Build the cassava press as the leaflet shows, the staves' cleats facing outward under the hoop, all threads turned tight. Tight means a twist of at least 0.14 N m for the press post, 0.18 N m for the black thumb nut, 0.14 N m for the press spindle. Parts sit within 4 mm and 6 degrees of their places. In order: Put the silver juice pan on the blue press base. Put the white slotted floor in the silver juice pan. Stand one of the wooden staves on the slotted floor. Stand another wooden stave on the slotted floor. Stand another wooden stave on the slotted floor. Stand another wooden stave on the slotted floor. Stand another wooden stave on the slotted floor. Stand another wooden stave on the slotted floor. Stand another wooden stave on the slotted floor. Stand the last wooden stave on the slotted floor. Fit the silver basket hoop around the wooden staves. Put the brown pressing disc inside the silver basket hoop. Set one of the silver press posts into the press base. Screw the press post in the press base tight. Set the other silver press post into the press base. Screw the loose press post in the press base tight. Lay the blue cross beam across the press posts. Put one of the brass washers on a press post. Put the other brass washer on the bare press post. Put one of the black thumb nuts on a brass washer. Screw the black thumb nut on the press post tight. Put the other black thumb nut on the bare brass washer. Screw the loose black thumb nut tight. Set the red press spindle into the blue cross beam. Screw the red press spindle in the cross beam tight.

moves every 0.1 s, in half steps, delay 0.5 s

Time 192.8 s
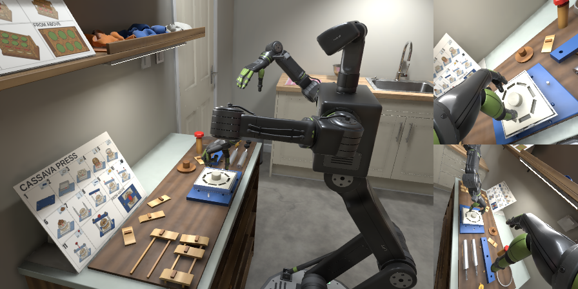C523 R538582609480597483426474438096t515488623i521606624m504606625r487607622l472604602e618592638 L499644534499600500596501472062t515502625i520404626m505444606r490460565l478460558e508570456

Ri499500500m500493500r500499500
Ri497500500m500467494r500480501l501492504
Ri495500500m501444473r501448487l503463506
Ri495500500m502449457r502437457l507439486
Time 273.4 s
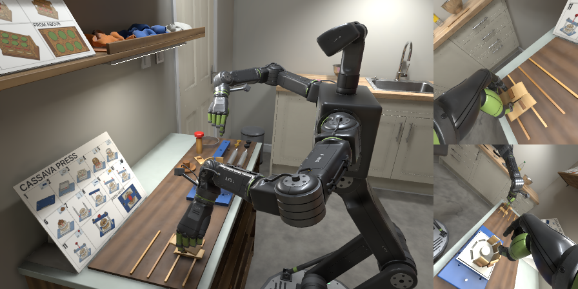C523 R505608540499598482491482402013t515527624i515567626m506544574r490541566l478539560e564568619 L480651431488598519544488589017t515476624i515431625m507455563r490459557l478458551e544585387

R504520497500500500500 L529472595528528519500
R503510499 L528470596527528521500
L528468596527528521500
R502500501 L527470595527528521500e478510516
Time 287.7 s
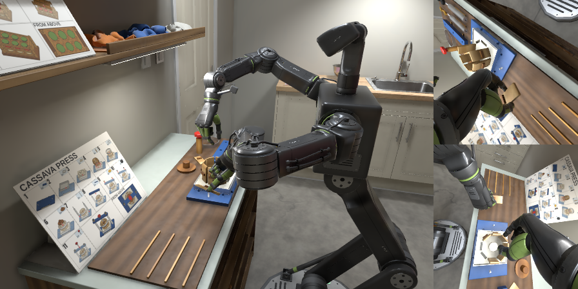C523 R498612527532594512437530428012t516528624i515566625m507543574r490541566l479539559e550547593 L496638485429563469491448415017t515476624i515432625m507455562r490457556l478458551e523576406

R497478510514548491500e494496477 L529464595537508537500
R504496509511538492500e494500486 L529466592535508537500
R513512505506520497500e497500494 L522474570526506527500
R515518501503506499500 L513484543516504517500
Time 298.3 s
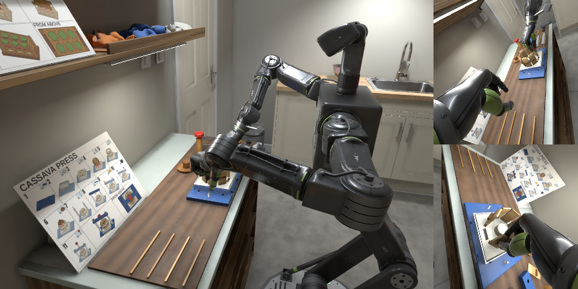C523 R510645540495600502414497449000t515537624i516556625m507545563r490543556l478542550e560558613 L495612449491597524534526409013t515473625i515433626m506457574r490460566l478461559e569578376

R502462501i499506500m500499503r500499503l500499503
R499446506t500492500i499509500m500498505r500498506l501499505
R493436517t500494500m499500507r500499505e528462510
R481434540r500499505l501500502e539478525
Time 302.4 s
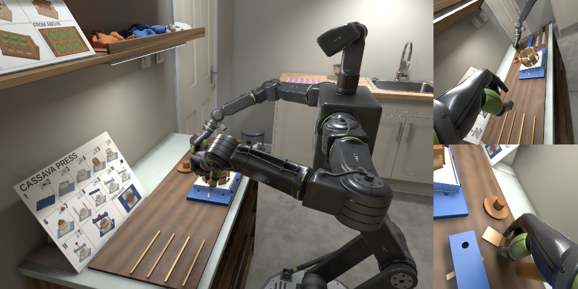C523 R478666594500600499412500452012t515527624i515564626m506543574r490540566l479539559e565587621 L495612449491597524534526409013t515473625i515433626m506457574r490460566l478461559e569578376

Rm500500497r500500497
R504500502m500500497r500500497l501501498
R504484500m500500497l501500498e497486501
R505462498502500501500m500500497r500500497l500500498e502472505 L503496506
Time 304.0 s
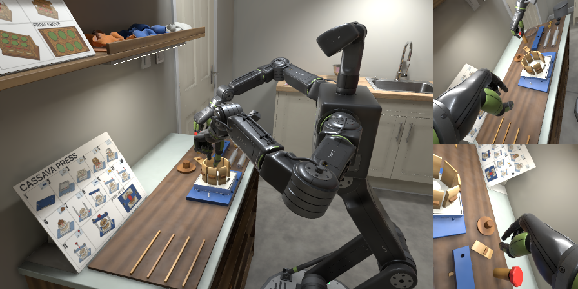C523 R481634586488599511415496447000t515536625i516555626m506544573r490540566l479539559e573562625 L497607474497599511552510415013t515473625i515433626m506457574r490460566l478461560e547578384

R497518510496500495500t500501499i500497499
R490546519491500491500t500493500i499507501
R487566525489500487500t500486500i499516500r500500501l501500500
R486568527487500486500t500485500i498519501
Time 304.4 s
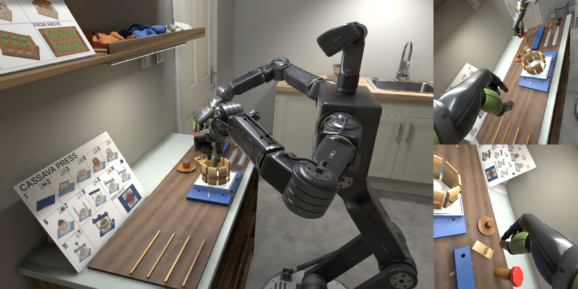C523 R482634586488599511415496447000t515540625i516553626m506544574r490540566l479539560e573562625 L497607474497599511552511415013t515473625i515433626m506457574r490460566l478461560e548578384

R491554522489500490500i499512499l500500501
R495534513494500495500
R499516506
R501506503498500499500
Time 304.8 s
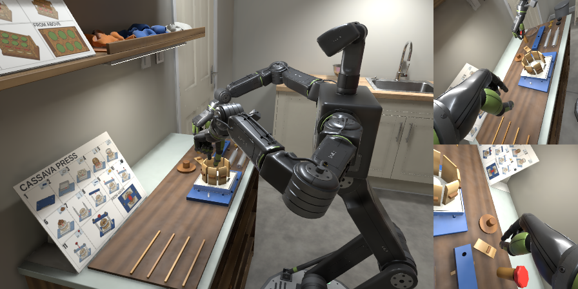C523 R480641588493600507415498447000t515537624i516555626m506544574r490540565l478539559e571567624 L497607474497599511552511415013t515473625i515433626m506457574r490460566l478461560e547578384

R501502503
hold
hold
hold
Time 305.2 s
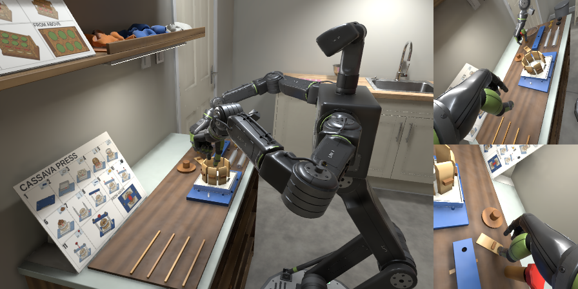C523 R478651592500600500415500447017t515524624i515570625m506544574r490540566l478539560e567578623 L496607474498599511552511415013t515473625i515433626m506457574r490460566l478461560e548578384

R500518500e494506495
R500540500
R502550501
R501544503
R501536503502500501500
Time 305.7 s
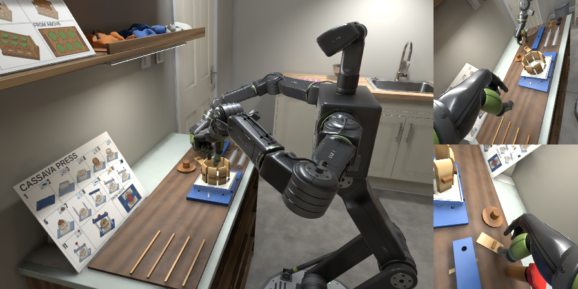C523 R478652592501600499415500447018t515524624i515570625m506544574r490540566l478539560e567579623 L496607474497599511552511415013t515473625i515433626m506457574r490460566l478461560e548578384

R502526501t500506500i500496500
R503516499
R503508499i500496500
Rt500505500i500496500
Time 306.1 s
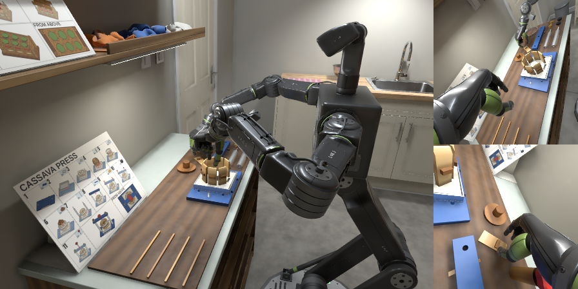C523 R478659592501600499415500447018t515524624i515570625m506544574r490540566l478539560e565583622 L497607474497599511552511415013t515473625i515433626m506457574r490460566l478461560e548578384

Ri500495500
Rt500505500
Rt500500499
Rt501507498i501495499r500500499l501500499
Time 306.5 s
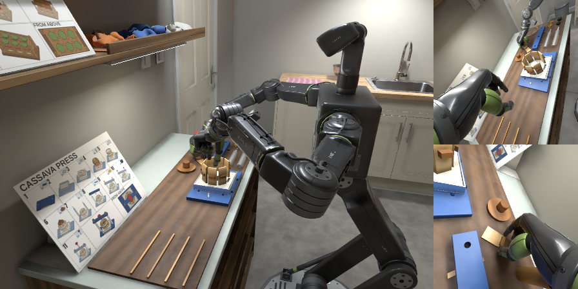C523 R478666592501600500415500447013t515528624i515567625m506544574r490540566l478539560e565587621 L497607474497599511552511415013t515473625i515433626m506457574r490460566l478461560e548578384

Rt501512497i501491498m500500497r500500497l501501498
Rt502515496i502489496l501500497
Rm500500497r500500497
R504500502t501514496i502489496m500500497r500500497l500500497
R504484500m500500497r500500497
R504462497
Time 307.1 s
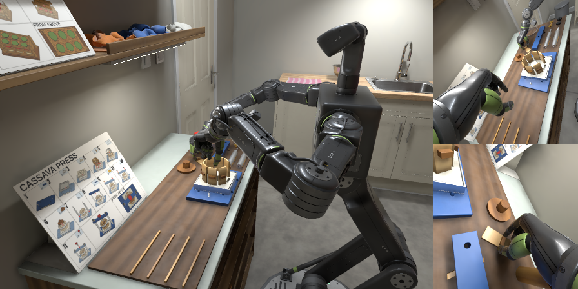C523 R478666592500600500415500447011t515528625i515564626m506544574r490540566l479539560e565587621 L497607474497599511552511415013t515473625i515433626m506457574r490460566l478461560e547578384

R507432490503498504500m500500497r500500497l501501498e508452511
R513408480506494510500e517436516
R518394474509492514500e526426516
R519392467510492515500m500500497r500501498l500500498 L504496505500498500500
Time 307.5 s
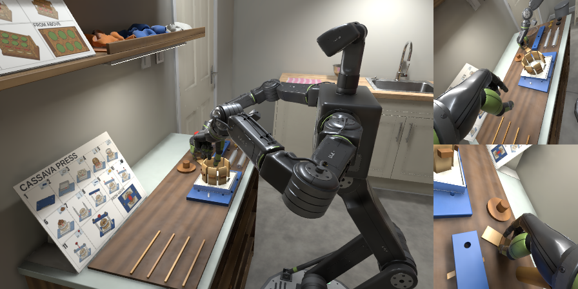C523 R478665592500600500415500447009t515530624i515564625m507544570r490540562l479539556e565586621 L497607474498599511552511415013t515473625i515433626m506457574r490460566l478461560e547578384

R524400463512490515500 L504494527497490496500
R525398457515488519500 L502484556492482494500
R534416443519484524500t501513497m500501498r499501499l500501499 L503482585489472490500
R541436431523480530500 L504480599488466489500
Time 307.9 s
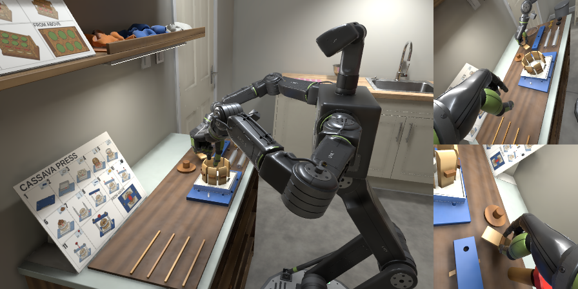C523 R479653590497600502416499445009t515530624i515564625m507544567r491540559l479540554e567578623 L496607474498599511552511415013t515473625i515433626m506457574r490460566l478461560e548577384

R544466428523478533500e515486506 L505480593488468489500e413462597
R543490430523478533500r500501499l500501499e503532511 L506480582489470490500
R542502429525480534500e493558512 L506482578491472491500
R546506420531476539500e482560504 L505480589490468488500
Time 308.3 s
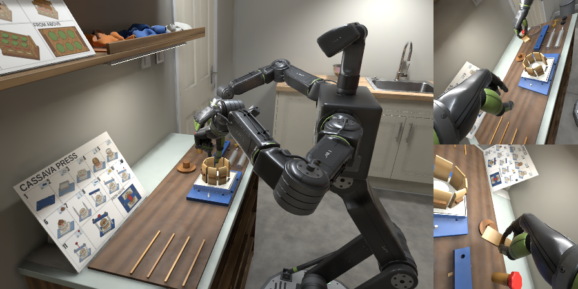C523 R483631583484598511421494439009t515530624i515564625m507544564r491541558l479540552e574563625 L497605480500600508558507419013t515473625i515433626m506457574r490460566l478461560e541577388

R551504407535472545500e466554491 L504478599489464487500
R554506402536472548500e450552478 L505478607487464486500
R553504404535470550500 L507480603488464489500
R552496405534470547500 L509492586489468490500
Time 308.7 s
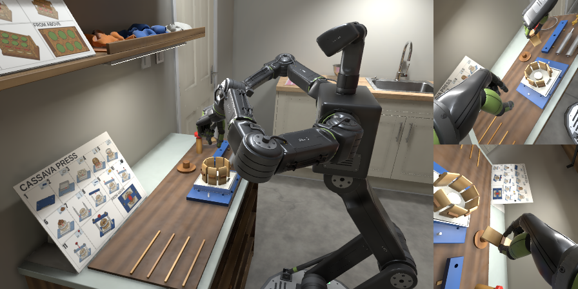C523 R490622568459588523434488426009t515530625i515565625m507545563r490542557l479541551e578559627 L498602499507600501575495435013t515473625i515433626m506457574r490460566l478461559e522570408

R548486412531474544500 L511506565493476492500
R534482435523482533500 L510518532496488495500
R521484459515488519500e472502472 L509524505
R511488479508494511500e485494485 L507518495
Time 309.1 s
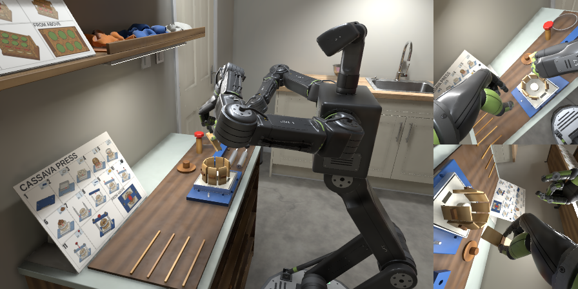C523 R500622548426559531456490411009t515530625i515565625m507545563r490542556l478542551e568574623 L499597522519598494589480459013t515473625i515433626m506457574r490460566l478461560e511559442

R506492489504496505500 L505510496502500501500
R503496495 L503504499
R502496496502500501500 L503502499
hold
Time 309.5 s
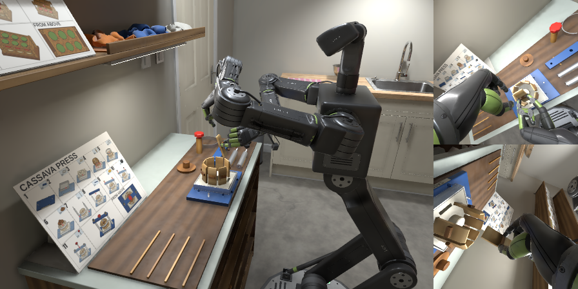C523 R508619532408531525473498404009t515530625i515565625m507545563r490542556l478542551e558579615 L501599534525596492593474474013t515473625i515433626m506457574r490460566l478461560e510558454

R503498499
hold
hold
hold
